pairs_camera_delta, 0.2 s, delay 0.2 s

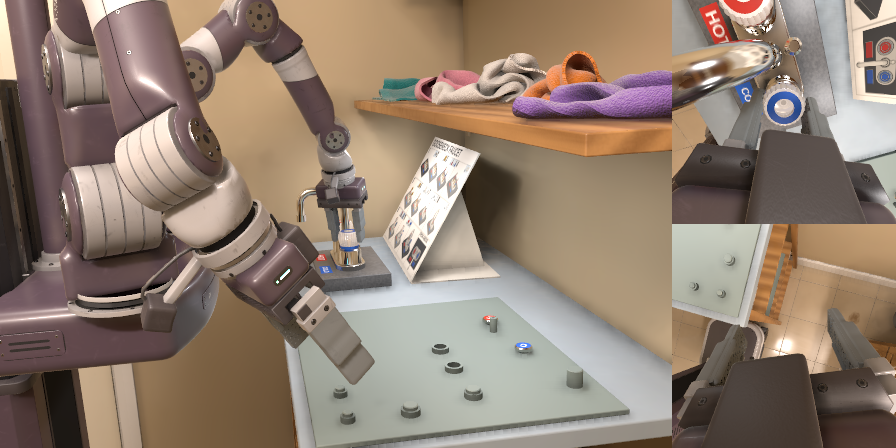R -11 112 613, 52 72 45, 53 14 -84, 94. L 26 22 1411, 15 89 44, 93 3 -37, 45. Base. Camera 423, -6 -98 -21

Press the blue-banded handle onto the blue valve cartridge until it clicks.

R: position x=+4 y=-1 z=+3 rotation rx=-0.2 ry=+0.0 rz=+0.2 | L: position x=+0 y=-2 z=+1 rotation rx=-1.1 ry=-0.1 rz=+0.8 grip=-11 | base forward=+0 left=+0 turn_left=+0.0
